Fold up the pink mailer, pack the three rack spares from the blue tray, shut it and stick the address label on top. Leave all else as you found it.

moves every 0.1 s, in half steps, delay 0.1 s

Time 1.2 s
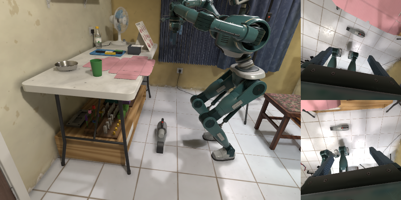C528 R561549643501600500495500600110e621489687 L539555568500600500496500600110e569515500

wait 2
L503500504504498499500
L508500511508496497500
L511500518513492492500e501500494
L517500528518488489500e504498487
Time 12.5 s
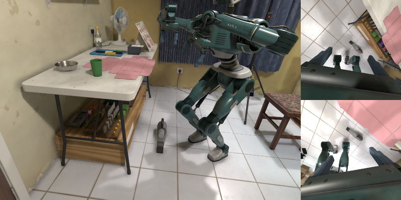C528 R534558572500600500432500573109e525521645 L552562479473595516460474588110e627527429

R509574498500486500460
R513590499499482502461
R515598500499482502500
R513600499500482500500
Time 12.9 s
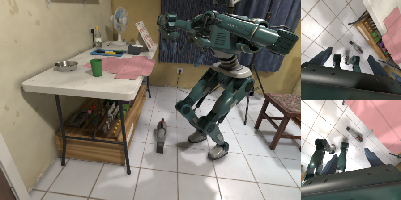C528 R536576571500600500424500565072e525528645 L552562478473595516460474588110e627527429

R512602501500480500500
R511604505499480502500e503532505
R509604513499480502500e508534510
R504602522500480500500e513536514
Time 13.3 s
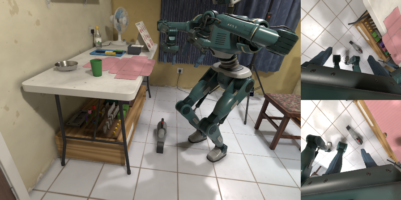C528 R538596572500600500416500554060e525534646 L552562478473595516460474588110e627527429

R502600530500480500500
R501598534499480502500
R501600535499482502500
R501600535500480500500
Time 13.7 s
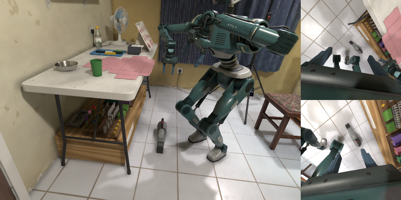C528 R539620579500600500408500539060e529544651 L552562478473595516460474588110e627527429

R502598540500480500500
R501594542500482500500
R502586552499484502500e515512512
R503576563499486502500e519502522
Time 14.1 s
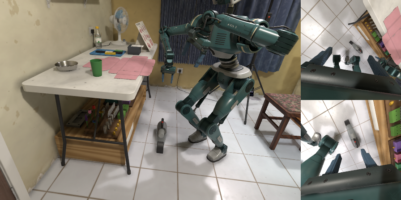C528 R540638586500600500404500528060e532548653 L552562478473595516460474588110e627527429

R503568571500488500500e525500530
R506568578500488500500
R505566580502490501500
R506562578502490501500
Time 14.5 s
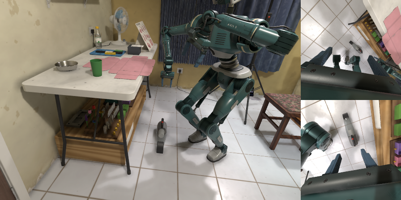C528 R541653602500600500402500519060e537549658 L552562478473595516460474588110e627527429

R503550563500492500500
R504536547500494500500
R500518523
hold
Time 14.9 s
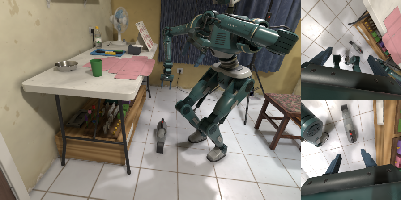C528 R542663614500600500401500513060e540550661 L552562478473595516460474588110e627527429

R500500500
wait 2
R501504498 L500504500
R501514498e498512499 L500514500e500514500
R500524500e499524502 L500526500e500526500
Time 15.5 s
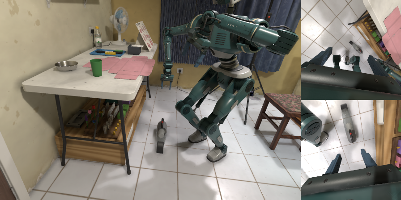C528 R542664614500600500401500513060e540550661 L552562478473595516460474588110e627527429

R499532502e501534502 L500534500e500536500
R500540500e502540501 L500540500e500542500
R500550500e497546495 L500548500e502544499
R500552500e495548495 L500552500e502544499
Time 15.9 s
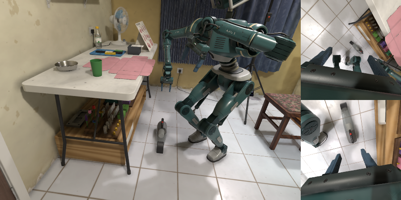C528 R542672614500600500401500513060e540559661 L552571478473595516460474588110e628536429

R498548499e499546498 L500548500e500546500
R498540499e500540500 L500540500e500542500
R500538500e500538500 L500538500e500540500
R502538501e501538502 L500538500e500538500
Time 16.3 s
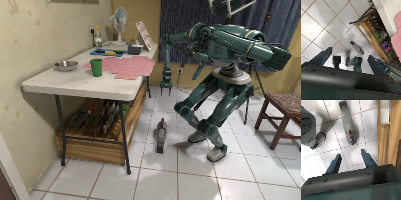C528 R542682614500600500401500513060e539568660 L552580478473595516460474588110e628546429

R500540500e500540500 L500542500e500540500
R500540500e500540500 L500540500e500540500
R500540500e500540500 L500538500e500540500
R500538500e501538502 L500536500e500538500
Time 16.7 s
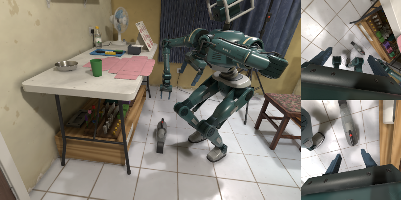C528 R542691614500600500401500513060e539577660 L552589478473595516460474588110e628554429

R500540500e500540500 L500540500e500540500
R500540500e500540500 L500542500e500540500
R500538500e499538502 L500540500e500540500
R500542500e500542500 L500542500e500542500
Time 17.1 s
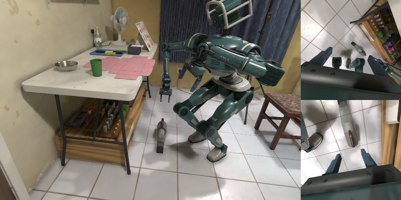C528 R542699614500600500401500513060e539586660 L552598478473595516460474588110e628563429

R500542500e502542501 L500540500e500542500
R500536500e502536501 L500536500e500538500
R502532501e500532500 L500532500e500532500
R500532500e500532500 L500532500e500532500
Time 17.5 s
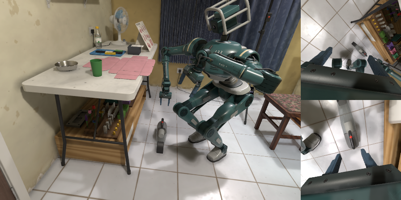C528 R542707614500600500401500513060e540594660 L552606478473595516460474588110e628571429

R500534500e500534500 L500534500e500534500
R500534500e499534502 L500534500e500534500
R500540500e500540500 L500540500e500540500
R500538500e500538500 L500538500e500540500
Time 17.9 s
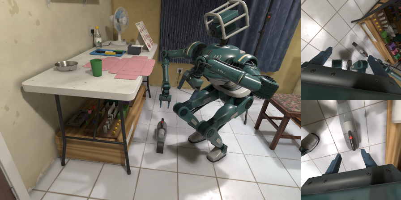C528 R542715614500600500401500513060e540601661 L552613478473595516460474588110e628579429

R500534500e499536502 L500536500e500536500
R500528500e502532507 L500528500e500534500
R500520500e505524505 L500520500e501526502
L500508500e500510500
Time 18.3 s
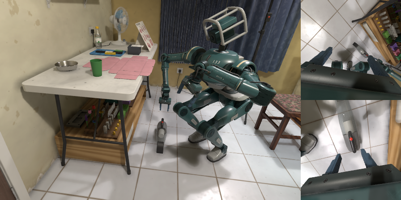C528 R542722614500600500401500513060e540608661 L552620478473595516460474588110e627586429

Le500500500
R500502500
hold
hold
R498522493
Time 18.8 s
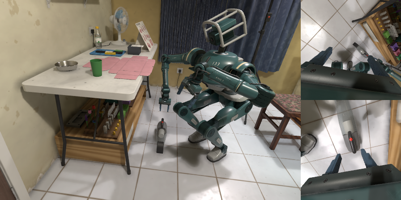C528 R542722614500600500401500513060e540608661 L552621478473595516460474588110e627586429

R495544486500498500500
R493568479
R492580477499498502500
R492586475
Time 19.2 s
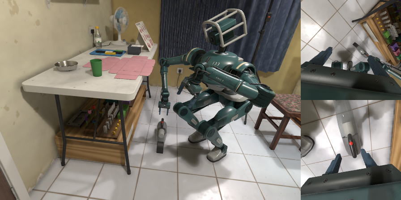C528 R541733611500600500401500512060e537615656 L552621478473595516460474588110e627586429

R493582479500498500500e489558443
R497572487e493548450
R499560496
R500552500
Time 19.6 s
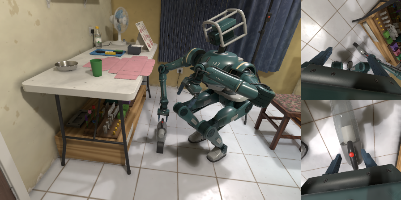C528 R540751607500600500401500511060e535630643 L552621478473595516460474588110e627586429

R498546499
R498538499
R500528500
R500514500
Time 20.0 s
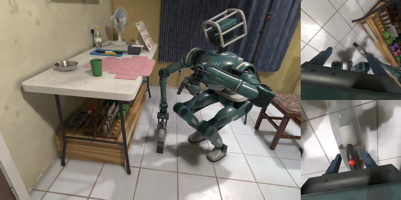C528 R540759607500600500401500511060e536636638 L552621478473595516460474588110e627586429

hold
hold
R500500500500500500460
R500500500500500500460
R500500500500500500460
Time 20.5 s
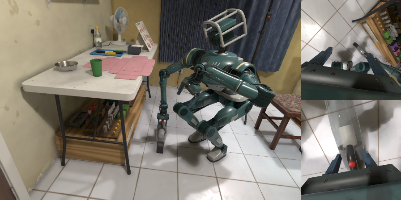C528 R540760607500600500401500511058e537636638 L552621478473595516460474588110e627586429

R500500500500500500460
R500500500500500500460
hold
hold
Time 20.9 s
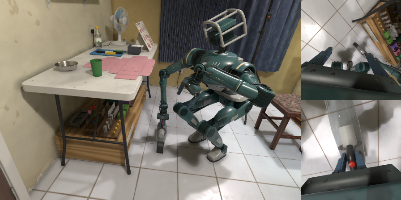C528 R540760607500600500401500511025e537636638 L552621478473595516460474588110e627586429

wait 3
R500498500
R500496500
R500490500
R500484500
R498480499
R497482497498500501500
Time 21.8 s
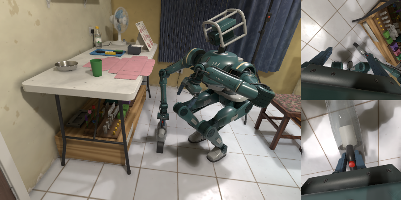C528 R540759608500600501401500511025e536635638 L552621478473595516460474588110e627586429

R496486499
R499484498
R499486498496500501500
hold
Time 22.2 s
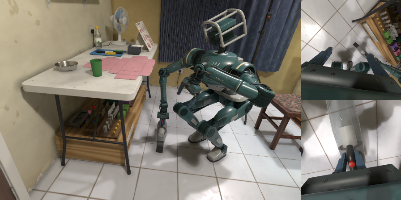C528 R540756607500600501401500511025e536633640 L552621478473595516460474588110e627586429

R500494500
hold
hold
hold
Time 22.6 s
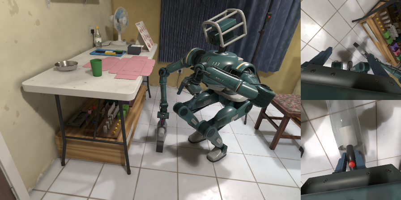C528 R540756607500600500401500511025e536633640 L552621478473595516460474588110e627586429

R492494498
R482494497
R470494496
R461494498
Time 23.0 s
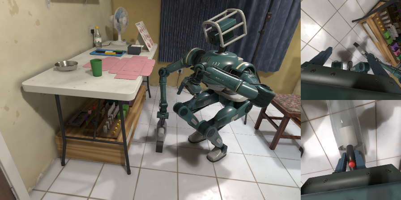C528 R538756607500600500401500511025e535633639 L552621478473595516460474588110e627586429

R453492498
R445492495
R441492494
R441494496
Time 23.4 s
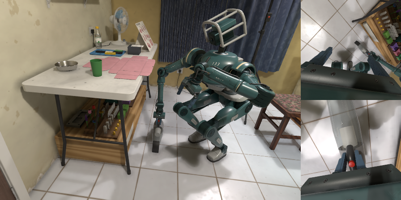C528 R527756607500600500401500511025e532631634 L552621478473595516460474588110e627586429

R439492496e490500483
R437492495e494504484
R439492496e494506484
R440494498
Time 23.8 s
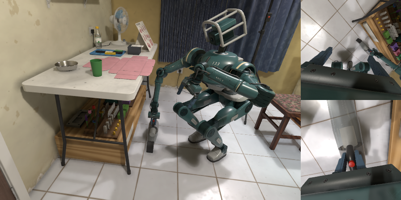C528 R515756606500600500401500511025e530632630 L552621478473595516460474588110e627586429

R442494499
R447498498
R457500499
R467504499
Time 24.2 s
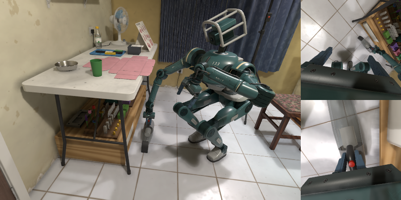C528 R503757605500600499401500511025e531636626 L552621478473595516460474588110e627586429

R477506500
R484508500501502502500
R491508502
R495506503
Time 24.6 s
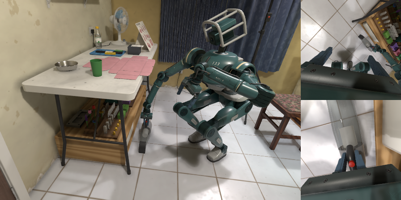C528 R499759605500600498401500511025e533639624 L552621478473595516460474588110e627586429

R497502503506500502500
hold
hold
hold
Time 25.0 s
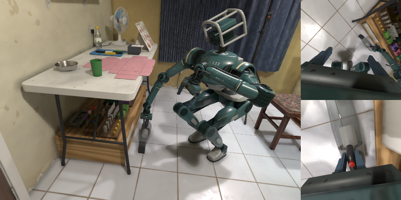C528 R499760605499600499401499511025e534640623 L552621478473595516460474588110e627586429

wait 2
R496498501
hold
R496498501
hold
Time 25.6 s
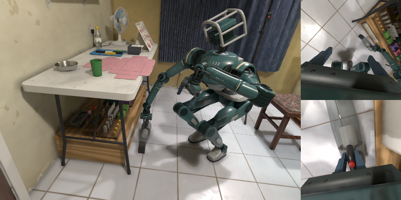C528 R499760605500600499401500511025e534640622 L552621478473595516460474588110e627586429

hold
R498502501
R498506501
R498508501
hold
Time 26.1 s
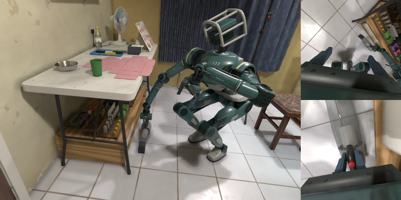C528 R499760605501600500401501511025e534641621 L552621478473595516460474588110e627586429

hold
R500496500502500501500
hold
hold
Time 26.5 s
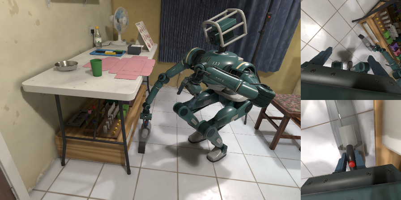C528 R499760605501600500401501511025e534641622 L552621478473595516460474588110e627586429

hold
R498500501500500500535
hold
hold
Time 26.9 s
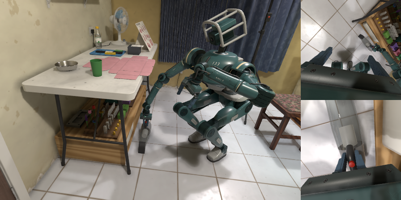C528 R499760605501600500401501511029e534641621 L552621478473595516460474588110e627586429

hold
hold
hold
hold
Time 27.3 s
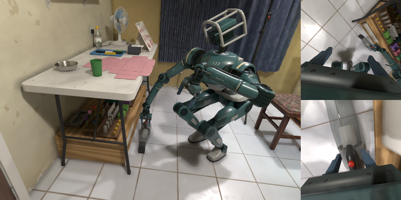C528 R499760605501600500401501511060e534641621 L552621478473595516460474588110e627586429

R501492498499500502500
R501478498
R500454500
R504434499
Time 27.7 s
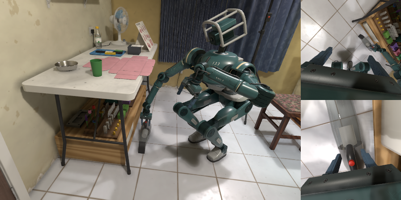C528 R499757605500600500401500511060e531636626 L552621478473595516460474588110e627586429

R519426497
R543430495e477426548
R568440494e489436547
R587446493
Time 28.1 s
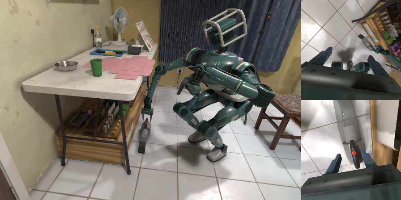C528 R505742605499600500401499511060e527620637 L552621478473595516460474588110e627586429

R598450491
R600450490
R600452490
R598454491
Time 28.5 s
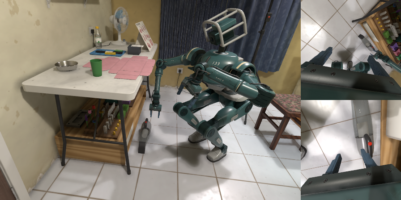C528 R525731603499600500401499511060e530614648 L552621478473595516460474588110e627585429

R583462492
R560472494
R534484497
R515494500
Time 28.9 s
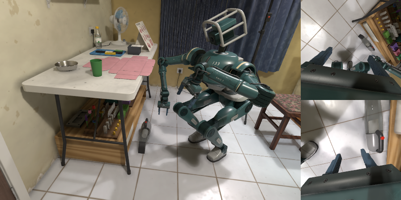C528 R539723601499600499401499511060e533613652 L552621478473595516460474588110e628585429

hold
hold
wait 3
R502500501
hold
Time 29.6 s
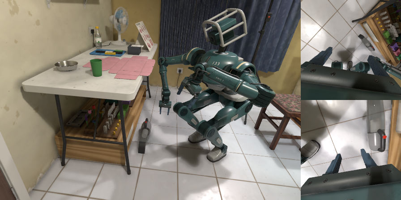C528 R541723601500600500401500511060e533613652 L552621478473595516460474588110e628585429

hold
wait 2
R500494500e497492497 L500494500
R500484500e495482496 L500484500e500484500
R501474498e497474497 L500474500e500474500
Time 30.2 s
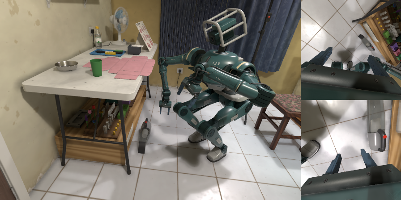C528 R541722601500600500401500511060e533611652 L552620478473595516460474588110e628584429

R500466500e500468500 L500466500e500468500
R500458500e501462502 L500458500e498464499
R500454500e503458505 L500454500e498460499
R500456500e501458502 L500456500e500458500
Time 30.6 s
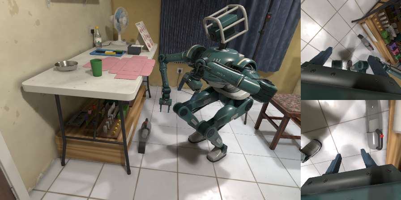C528 R542715601500600500401500511060e533605653 L552613478473595516460474588110e627579429

R500460500e500460500 L500460500e500460500
R500460500e500460500 L500460500e500460500
R500460500e500460500 L500460500e500460500
R500462500e501462498 L500462500e500460500
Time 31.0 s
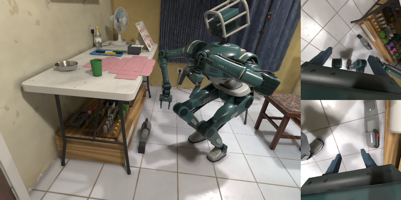C528 R542704601500600500401500511060e533594653 L552603478473595516460474588110e627567429

R500458500e500458500 L500458500e500458500
R500458500e500458500 L500458500e500458500
R500460500e498460499 L500460500e500460500
R500466500e499464498 L500466500e500464500
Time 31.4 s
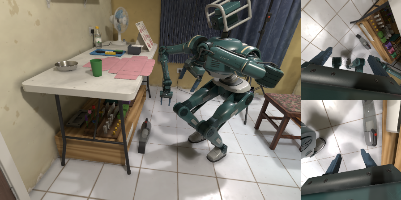C528 R542696601500600500401500511060e533585653 L552594478473595516460474588110e627559429

R500462500e500462500 L500462500e500462500
R500460500e500460500 L500460500e500460500
R500460500e500460500 L500460500e500460500
R500462500e501462498 L500462500e500460500
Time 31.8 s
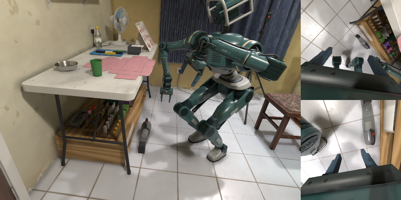C528 R541688601500600500401500511060e533579653 L552587478473595516460474588110e627552429

R500460500e500458500 L500460500e500458500
R500458500e500458500 L500456500e500458500
R500456500e500458500 L500456500e500458500
R500456500e500458500 L500456500e500458500
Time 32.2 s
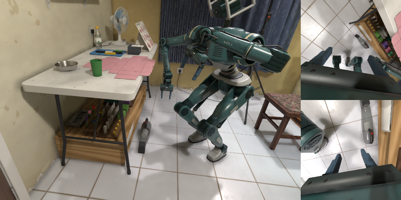C528 R542680601500600500401500511060e533570653 L552578478473595516460474588110e627544429

R500458500e500458500 L500460500e500458500
R500462500e501460498 L500462500e500460500
R500460500e501458498 L500458500e500458500
R500454500e500454500 L500454500e500454500
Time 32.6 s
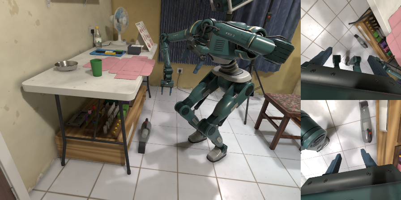C528 R542670601500600500401500511060e533559653 L552568478473595516460474588110e627532429

R500452500e500454500 L500452500e500454500
R499456502e500456500 L500456500e500456500
R500466500e499462496 L500464500e502460501
R500474500e498468493 L500474500e502466499
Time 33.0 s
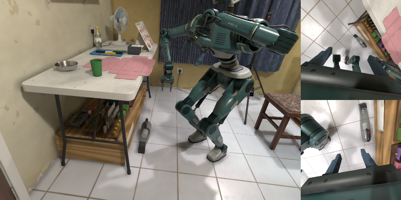C528 R542660601500600500401500511060e533550653 L552558478473595516460474588110e627523429

R500482500e497480495 L500484500e501478496
R500492500 Le500492500
hold
hold
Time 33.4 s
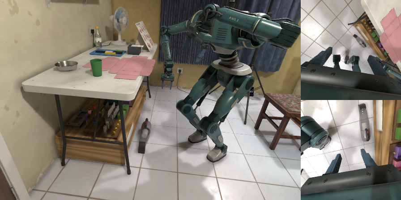C528 R542657601500600500401500511060e533547652 L552556478473595516460474588110e627520429

R500480485500506500500
R498460468500514500500
R497436449500522500500
R497420437500528500500
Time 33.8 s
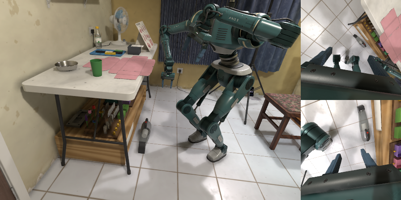C528 R541649595500600500402500520060e532545652 L552556478473595516460474588110e627520429

R496412431501532498500
R497410429501532498500
R496410431500532500500
R496410431500532500500e471482463
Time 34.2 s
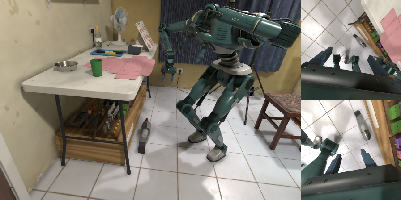C528 R540630580500600500409500542060e528543647 L552555478473595516460474588110e627520429

R498408431501530498500e468478452
R502404432499528498500e470474452
R507402438498526499500
R511404443500524500500
